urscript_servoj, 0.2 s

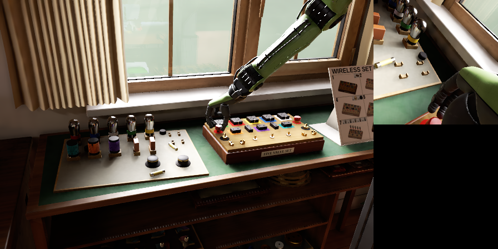R joints -35 46 74 -27 88, 199 -567 80, -1 1 -100, 54 -84 -2, 28, tips 16 25 125, 24 69 126, 6 68 125, -10 41 66. Torso joints 936. Base. Camera 652 376 569, -30 -85 -43, -95 32 3
servoj([-0.6135, 0.8027, 1.2930, -0.4793, 1.5405])
rq_move(179)
set_thumb([0.016, 0.025, 0.125])
set_index([0.024, 0.069, 0.126])
set_middle([0.006, 0.068, 0.125])
set_ring([-0.010, 0.041, 0.066])
set_torso([0.936])
set_base([0.000, 0.000, 0.0000])

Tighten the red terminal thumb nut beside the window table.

servoj([-0.6135, 0.8034, 1.2926, -0.4787, 1.5414])
rq_move(181)
set_thumb([0.015, 0.025, 0.125])
set_index([0.024, 0.068, 0.126])
set_base([0.000, 0.000, -0.0004])
